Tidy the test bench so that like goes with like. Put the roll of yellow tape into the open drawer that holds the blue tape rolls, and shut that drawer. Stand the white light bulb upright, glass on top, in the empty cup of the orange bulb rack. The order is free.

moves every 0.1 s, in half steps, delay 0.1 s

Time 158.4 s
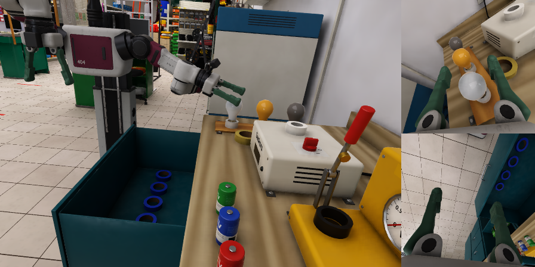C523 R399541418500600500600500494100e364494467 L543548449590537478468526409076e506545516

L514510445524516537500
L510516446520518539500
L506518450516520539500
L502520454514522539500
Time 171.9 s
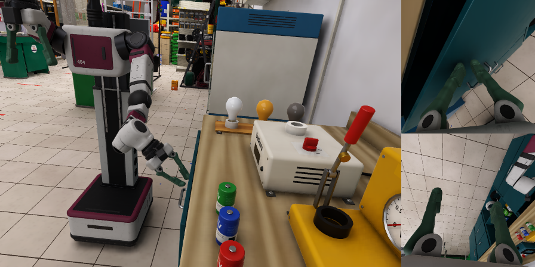C523 R391529414503600495599497488100e359490466 L503610407574566488448546428012e451566473

L532500499498504496500
L520500499
L514500499500502498500
L512500499
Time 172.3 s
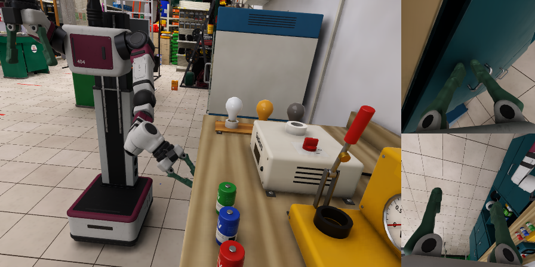C523 R391529414503600495599497488100e358490466 L509610407576563485448546428012e453565473

L508500500
L506500500
hold
hold
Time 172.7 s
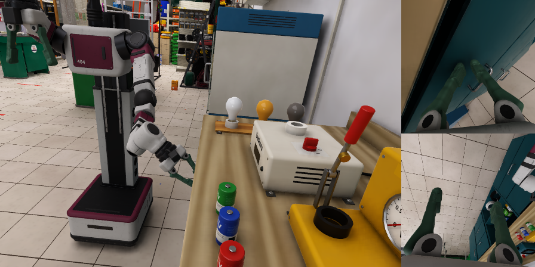C523 R391529414503600495599497488100e359490466 L511610407576563485447547429011e454565472

hold
L492500500
L480500501500500500540
L458498504500500500540
Re496512496 L440490505500500500540
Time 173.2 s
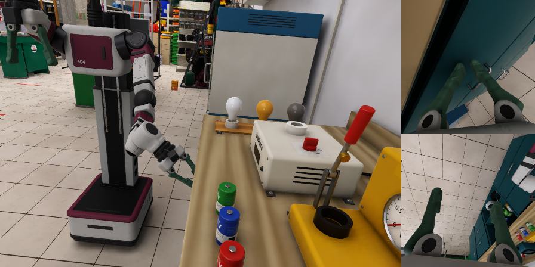C523 R392529414503600495599497488100e359489466 L508610407576563485447546429012e452567474

L430482505500500500540
L426478505500500500540
L428476505502500500540
L436476505502498500540
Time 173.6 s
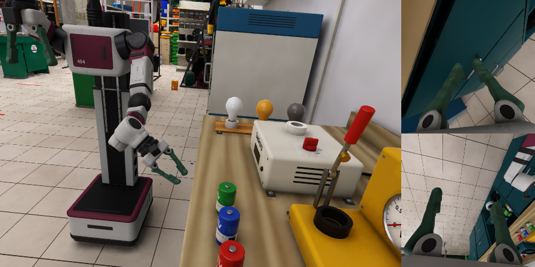C523 R391529414503600495599497488100e358491466 L492606408576563484447546429029e444571477

L454482504500498500540
L470490501500500500540
L486496501500500500540
L496498500500500500540
